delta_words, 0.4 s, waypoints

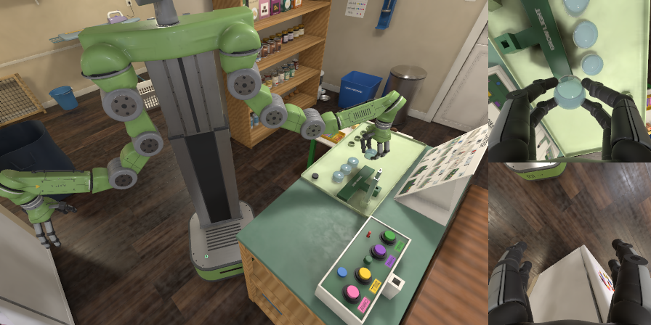R -765 746 481, 0 100 0, 13 0 -99, 126, tips 18 -74 147, 18 74 147, -18 74 147, -18 -74 147. L 525 740 797, 0 100 0, -38 0 92, 34, tips 19 25 146, 18 -25 146, -18 -25 146, -18 26 146. Base. Camera 853, -5 69 72, 100 8 0

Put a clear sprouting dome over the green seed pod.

R right 0m500500500r500500500 L left 1 up 42 near 143 tipaway 0 close 15t500498499i500503499m500504499r500496499 B500500500
